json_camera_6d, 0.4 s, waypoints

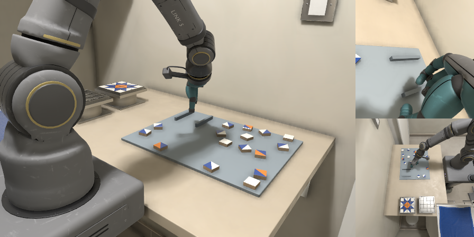R 39 -24 809, -4 93 36, 5 -36 93, 21, tips 14 16 91, 14 63 91, 5 37 62. Base. Camera 346, 3 -93 -36
{"arm": {"position": [0.039, -0.024, 0.809], "rotation": [-0.998, -0.052, 0.038, 0.054, -0.362, 0.931], "gripper": 0.021, "thumb": [0.014, 0.016, 0.091], "index": [0.014, 0.063, 0.091], "middle": [0.005, 0.037, 0.062]}, "base": [0.000, 0.000, 0.000]}

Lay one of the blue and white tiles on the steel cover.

{"arm": {"position": [0.191, 0.014, 0.764], "rotation": [-0.989, -0.088, 0.121, 0.145, -0.356, 0.923], "gripper": 0.021, "thumb": [0.014, 0.015, 0.090], "index": [0.014, 0.063, 0.091], "middle": [0.005, 0.037, 0.062]}, "base": [0.000, 0.000, -0.001]}
